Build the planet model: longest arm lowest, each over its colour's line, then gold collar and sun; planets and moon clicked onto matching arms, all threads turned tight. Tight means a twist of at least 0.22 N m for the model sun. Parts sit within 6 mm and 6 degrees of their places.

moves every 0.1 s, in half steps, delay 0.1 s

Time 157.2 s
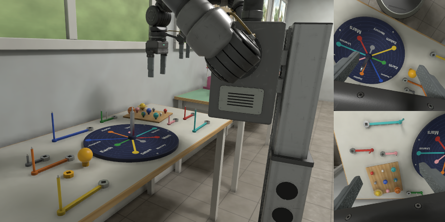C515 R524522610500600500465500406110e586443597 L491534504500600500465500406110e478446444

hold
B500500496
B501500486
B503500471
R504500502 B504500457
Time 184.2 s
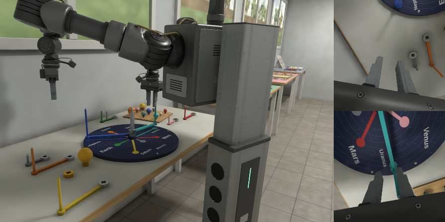C515 R484579571499600500416500554026e526482607 L382564517500600500539500408026e398481460

R581474582e591468563
R589508591
R593526596
R592530594
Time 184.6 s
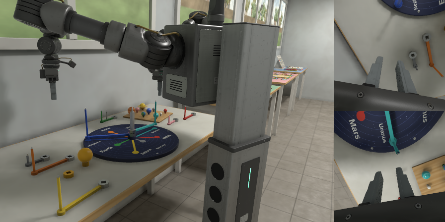C515 R499571586500600500416500554026e543475619 L382564517500600500539500408026e398481460

R590532593
R589530591
R590532593
R590532593e608520534
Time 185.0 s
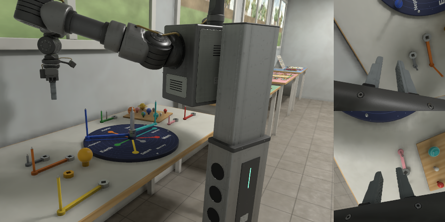C515 R517578605500600500416500554026e564480631 L382564517500600500539500408026e398481460

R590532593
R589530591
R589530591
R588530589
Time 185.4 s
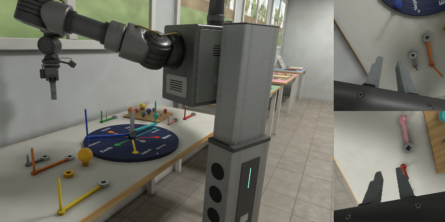C515 R534584623500600500416500554026e586485637 L382564517500600500539500408026e398481460

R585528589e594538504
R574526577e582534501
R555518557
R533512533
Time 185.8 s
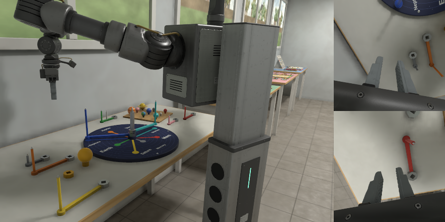C515 R551590640500600499416500554026e605491639 L382564517500600500539500408026e398481460

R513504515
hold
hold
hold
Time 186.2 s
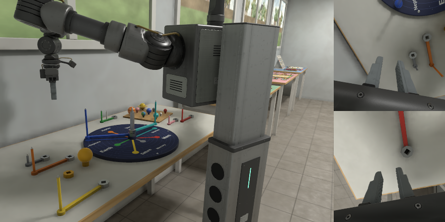C515 R555591645500600500416500554026e609493638 L382564517500600500539500408026e398481460

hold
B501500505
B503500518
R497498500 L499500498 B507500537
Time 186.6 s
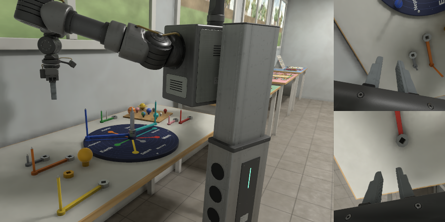C515 R554591645500600500415500553026e606493640 L382563516500600500540500408026e399481458

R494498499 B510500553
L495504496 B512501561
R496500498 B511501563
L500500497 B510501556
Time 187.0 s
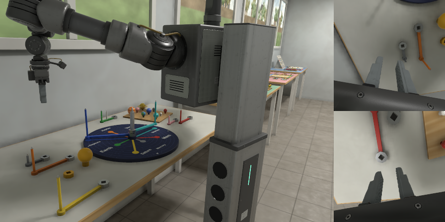C515 R532591647500600500409500542026e586493647 L378564497500600500551500414026e402481442

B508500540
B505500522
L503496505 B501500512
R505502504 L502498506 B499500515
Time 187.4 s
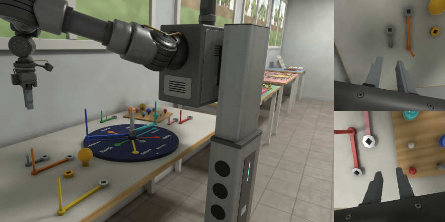C515 R510591645500600500405500530026e563493653 L376564477500600500562500421026e407481426

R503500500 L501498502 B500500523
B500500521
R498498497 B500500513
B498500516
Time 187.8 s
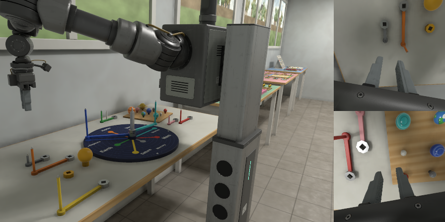C515 R503591643500600500403500525026e556493654 L378563468500600500566500424026e411481419

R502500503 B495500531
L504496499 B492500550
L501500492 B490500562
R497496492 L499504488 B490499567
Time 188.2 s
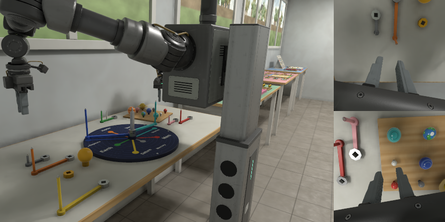C515 R493592639500600499402500517026e544493653 L383563455500600499571500430026e420481408

B490500565
B491500557
B493500544
L502496506 B495500528
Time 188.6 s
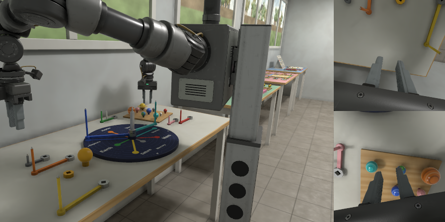C515 R470591622500600500400500497026e515493646 L399564419500600500584500446026e447482380

hold
R501500502 L496500505
hold
hold
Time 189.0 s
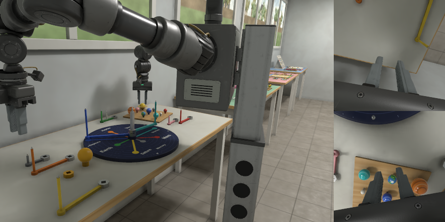C515 R466591619500600500400500494026e513493645 L402564414500600500586500449026e449481378

hold
hold
R500500500
hold
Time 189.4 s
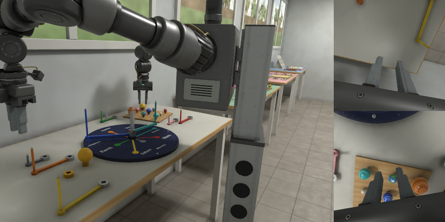C515 R467591619500600500400500494026e514493646 L402564414500600500586500448026e449481378

hold
hold
hold
L516516506500500500506
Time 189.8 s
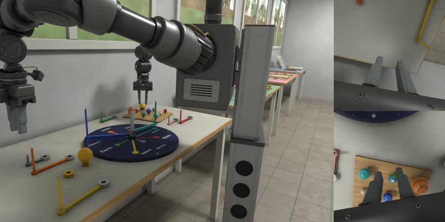C515 R467591620500600500400500494026e514493646 L402564415500600500586500448026e449481378

L536534513
L562558522500498500500
L581574528
L591584531502498499500
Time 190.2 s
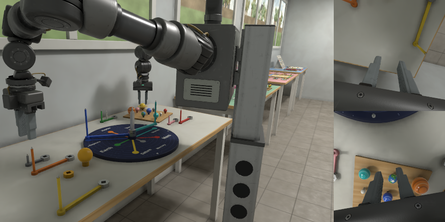C515 R467591620500600500400500494026e514493646 L408570417500600500586500449032e450485376

L596588532502498499500
L595588533
L595588533500498500500
L594586532500496500500e479554512
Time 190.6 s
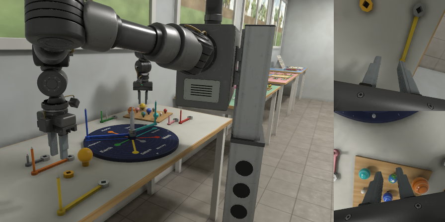C515 R467591620500600500400500494026e514493646 L427587423500600500587500450032e450493373

L588578531e479568515
L570562526
L550544518502500499500
L523522508
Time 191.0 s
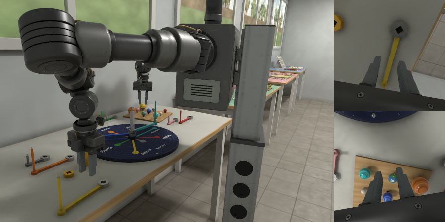C515 R467591620500600500400500494026e514493646 L444603429500600499587500451032e445505376

hold
hold
L500500500
hold
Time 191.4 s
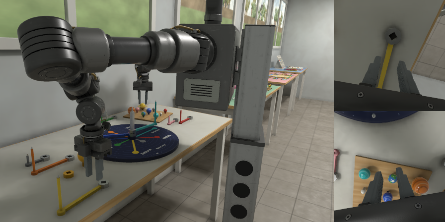C515 R467591620500600500400500494026e514493646 L447606431500600500587500452032e444507377

L500508500
L498524501
L497542502500502500500e499540506
L497552502
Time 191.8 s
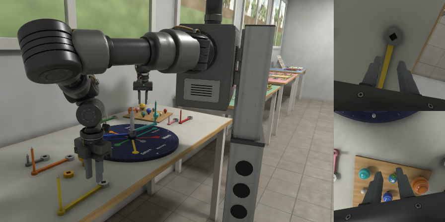C515 R467591620500600500400500494026e514493646 L446610431500600500587500451032e444511378

L499550498
L499538498
L500522500
L500510500
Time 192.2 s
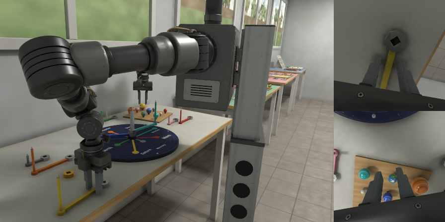C515 R467591620500600500400500494026e514493646 L446618431500600500587500451032e444516378

hold
hold
L500498500500500500468
hold
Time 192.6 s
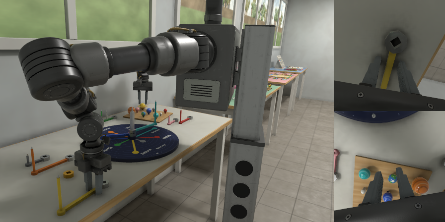C515 R467591620500600500400500494026e514493646 L446618431500600500587500451032e444517379

hold
hold
hold
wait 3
L502478506
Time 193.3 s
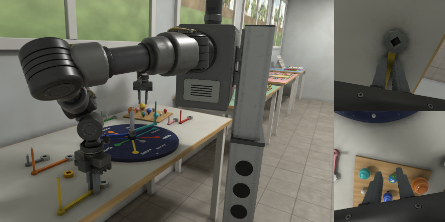C515 R467591620500600500400500494026e514493646 L446618431500600500587500451011e444517379

L504456517500496500500
L510436549500490500500
L516432582500482500500
L519434607500478500500
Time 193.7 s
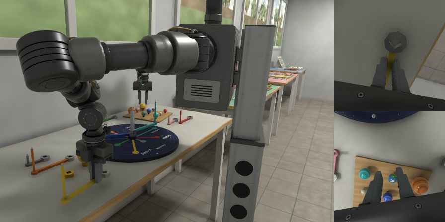C515 R467591619500600500400500494026e514493646 L447609437500600501589500455011e441513381

Re500500500 L522442617499476498500e426456641
L523444621499474498500e436452658
L523446621500474500500e451444655
L524444620500474500500
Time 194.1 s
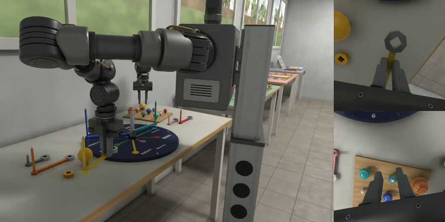C515 R467591620500600500400500494026e514493646 L451598460500600500595500470011e427505407

L523446619500474500500
L523446619500474500500
L521446620502474499500
L523446619502474499500
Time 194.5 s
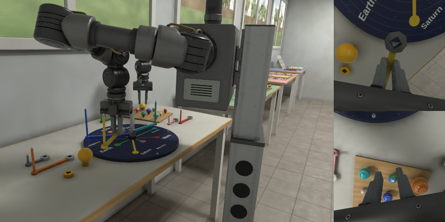C515 R467591620500600500400500494026e514493646 L456586487500600500599500490011e424492443

L523446619502474499500e526448609
L523446619501474502500
L521448615501476502500
L521454605500478500500e540456587
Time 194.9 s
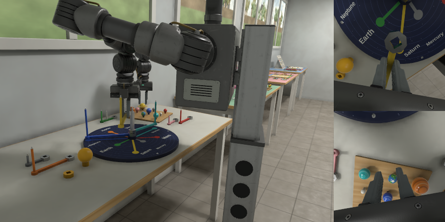C515 R467591620500600500400500494026e514493646 L460576507500600500600500505011e428484459

L517462593502480499500e545448574
L514476578503484500500
L511492561501488502500
L508506539500492500500
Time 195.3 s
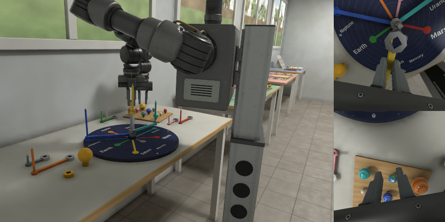C515 R467591620500600500400500494026e514493646 L464570525500600500598500518011e436476475

L505512524500494500500
L500510510
hold
hold
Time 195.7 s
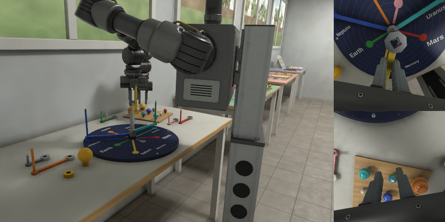C515 R467591620500600500400500494026e514493646 L464572530500600500598500522011e438477481

hold
L500520497
L500540497
L500554497
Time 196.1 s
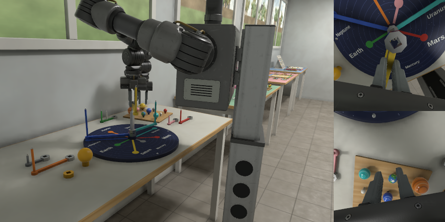C515 R467591620500600500400500494026e514493646 L464574529500600500598500521011e437478481

L500558500
L500570500
L500582500
L499586498
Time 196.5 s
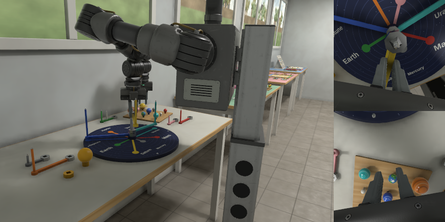C515 R467591620500600500400500494026e514493646 L464587529500600500598500521011e436488483

L499584498
L500564500
L502542499
L500518500
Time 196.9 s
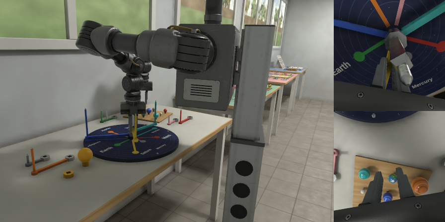C515 R467591620500600500400500494026e514493646 L464603529500600500598500521011e435502486

L502506499
hold
hold
L499500498500500500515
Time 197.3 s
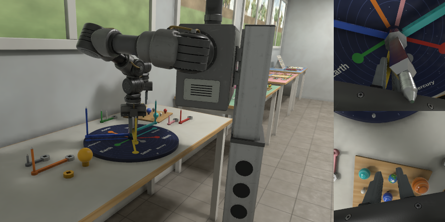C515 R467591620500600500400500494026e514493646 L464604529500600500598500521011e435503486

hold
hold
hold
L499488498
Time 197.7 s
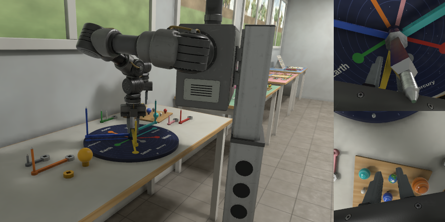C515 R467591620500600500400500494026e514493646 L464604529500600500598500521026e435503486

L498468497500496500500e496468491
L484456484500482500500e490460475
L462460468500462500500e478468452
L438478448500438500500e465488427
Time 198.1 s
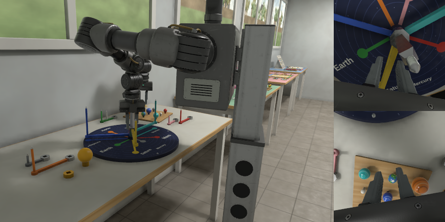C515 R467591620500600500400500494026e514493646 L462598527499600500596500529026e434498484

L417496431502420499500e459502404
L407512421502408499500
L404516416499404498500
L405514418499402498500
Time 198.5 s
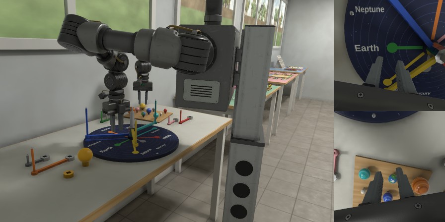C515 R467591620500600500400500494026e514493646 L446597514500600501566499575026e427498467

L406516420500402500500
L405516418498402501500
L402516418498402501500e492514413
L405516418500404500500e498512421
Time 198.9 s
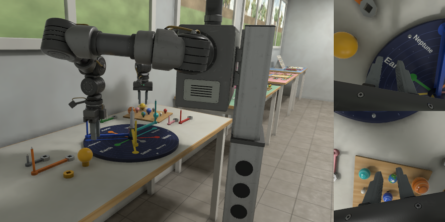C515 R467591620500600500400500494026e514493646 L427600498500600500504500600026e423503446

L405516418500404500500
L406516420498406501500
L408516423498410501500
L424516434500422500506
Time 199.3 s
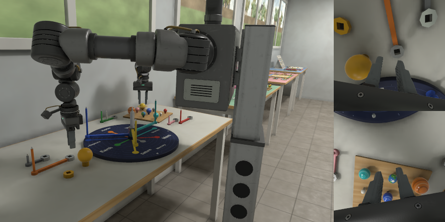C515 R467591620500600500400500494026e514493646 L408604481500600500442500582026e422506431

L442512450501440502500
L465506471500464503500
L484502487498484501500
hold
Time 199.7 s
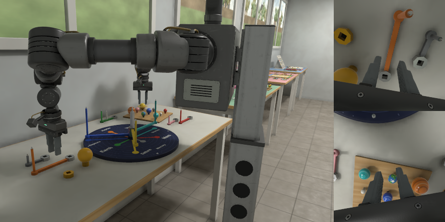C515 R467591620500600500400500494026e514493646 L398606472500600500417500555032e423509424

hold
hold
hold
hold
L501516502
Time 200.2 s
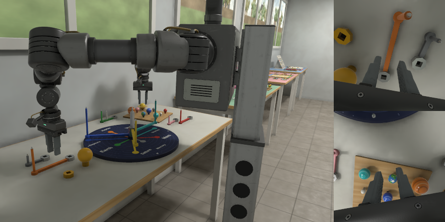C515 R467591620500600500400500494026e514493646 L398606472500600500416500555032e423510424

L501534502
L503550500
L500552500
L500544500
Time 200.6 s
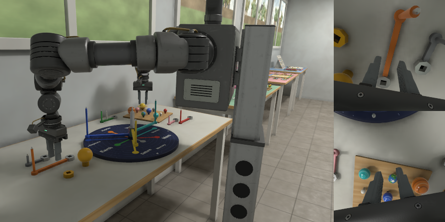C515 R467591620500600500400500494026e514493646 L398614473500600500416500555032e423515426

L500532500
L501516502
hold
hold
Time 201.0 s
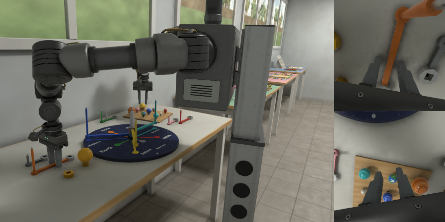C515 R467591620500600500400500494026e514493646 L398618473500600500416500555032e423518427

L500498500500500500468
hold
hold
hold
hold
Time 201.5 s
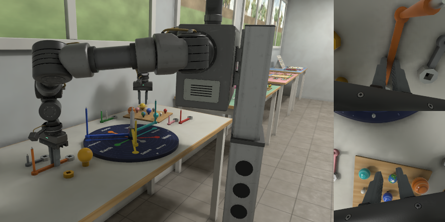C515 R467591620500600500400500494026e514493646 L398618473500600500416500555011e423518427

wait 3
L502478503500502500500
L508456511500506500500e499466498
L523430533501520502500e494446509
L539420555500534500500
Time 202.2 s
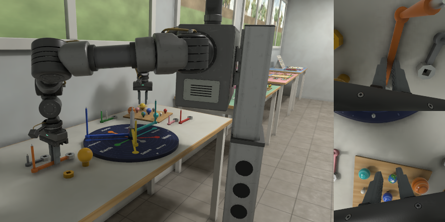C515 R467591620500600500400500494026e514493646 L398614473500600500417500556011e423515426

L552416576500544500500
L557422584499548498500
L560424588499552498500
L561424589502554499500
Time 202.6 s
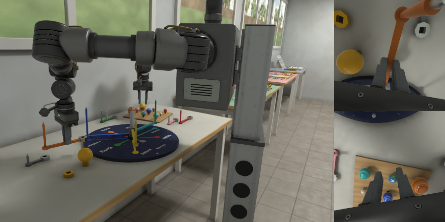C515 R467591620500600500400500494026e514493646 L407599487499600500435500576011e422504434

L561424589502552499500e513426577
L561424589500552500500e520416584
L560424588500552500500
L561426589500552500500
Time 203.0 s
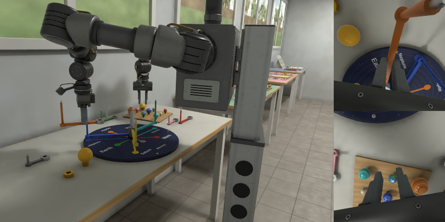C515 R467591620500600500400500494026e514493646 L419584504499600500467500594011e424490449

L559430590499554498500
L561438592499554498500
L564458597502556499500
L569478601502558499500e546476595
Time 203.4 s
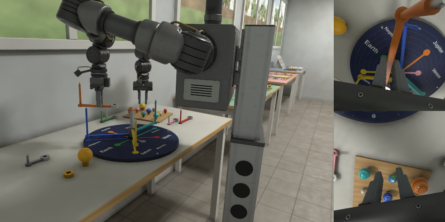C515 R467591620500600500400500494026e514493646 L431570522500600500504500600011e430480465

L564494594500556500500
L556502583500550500500
L544512565502538499500
L531518547502528499500
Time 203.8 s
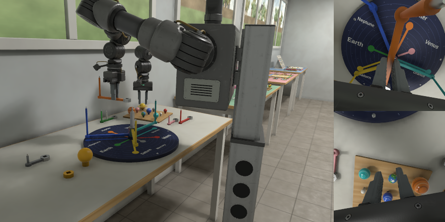C515 R467591620500600500400500494026e514493646 L444568541500600499541501591011e440477483

L520520528500518500500
L510516515501510502500
L505510507
hold
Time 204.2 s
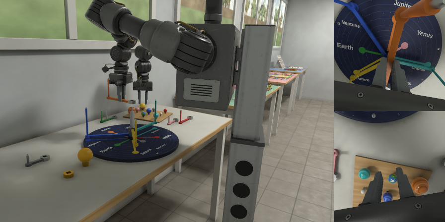C515 R467591620500600500400500494026e514493646 L448571548500600500554500584011e443479491

hold
hold
L500518500499500498500
L500536500
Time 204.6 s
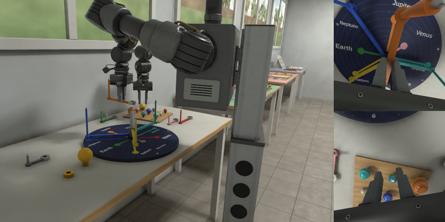C515 R467591620500600500400500494026e514493646 L448572548499600500554500584011e443479491

L502550499
L499552498
L500564497
L500570500
